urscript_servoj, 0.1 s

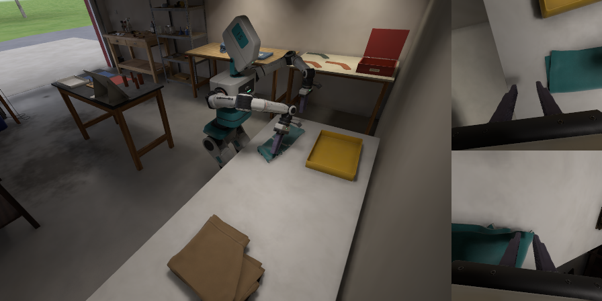R joints 109 21 -120 89 -84 98 -114, 482 -240 53, -4 -53 -85, -7 -84 53, 30. L joints 119 44 -114 98 -70 85 45, 472 237 116, 0 0 -100, -6 -100 0, 46. Torso joints 263. Base. Camera 883 -1229 872, -49 63 -61, 81 58 -5
servoj([1.9074, 0.3672, -2.0940, 1.5525, -1.4663, 1.7070, -1.9952]) # right
rq_move(195) # right
servoj([2.0851, 0.7760, -1.9942, 1.7020, -1.2183, 1.4849, 0.7773]) # left
rq_move(163) # left
set_torso([0.263])
set_base([0.000, 0.000, 0.0000])

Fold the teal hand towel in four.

servoj([1.9198, 0.4526, -2.0396, 1.5804, -1.4457, 1.6439, -2.0617]) # right
set_base([0.000, 0.000, 0.0003])
